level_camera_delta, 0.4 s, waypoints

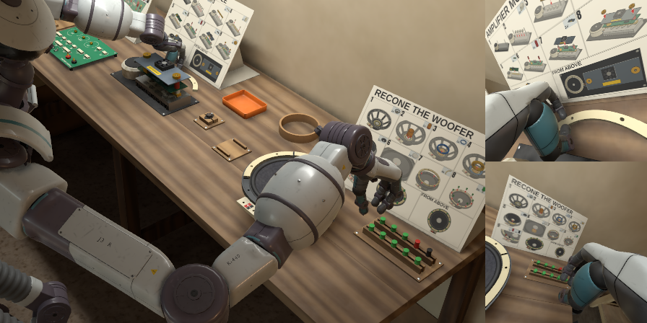R 329 962 1116, 0 100 0, 92 0 39, 18, tips 21 39 154, 34 77 154, 9 77 155. L -212 1172 2082, 0 100 0, -37 0 -93, 4, tips 24 -40 133, 27 -73 135, 8 -55 79. Base. Camera 1172, 2 60 80, 100 -3 0

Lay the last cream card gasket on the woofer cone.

R500500500500500500501t500499500i500500500m500500500 L508371481499505501497t501496499i501504498m500500500 B500500500
